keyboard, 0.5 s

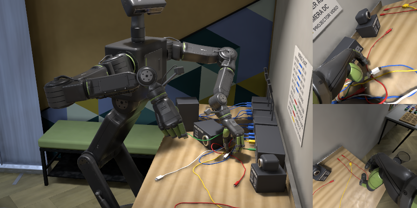R 91 505 1083, 47 84 28, 17 22 -96, 8, tips 18 31 106, 18 64 108, 6 44 74, -10 40 66, -21 39 60. L 330 749 1435, -6 99 -9, -72 2 69, 25, tips 15 -27 124, 23 -67 125, 7 -68 125, -10 -40 66, -21 -39 60. Base. Camera 794, 0 35 94, 100 0 0

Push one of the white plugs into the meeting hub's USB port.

R> x1 L> a21 f33 s5 q2 j1 thumb -1 8 2 index 1 -4 1 middle 0 -2 1 ring 0 0 1 little 0 0 1
